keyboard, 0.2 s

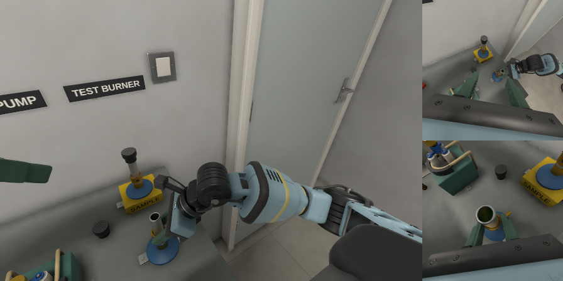R -130 456 274, -65 76 -4, -7 0 100, 35. L -233 153 168, 14 74 65, 98 0 -21, 59. Base. Camera 536, 0 55 83, 100 0 0

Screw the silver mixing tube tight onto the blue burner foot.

R> d1 f13 x5
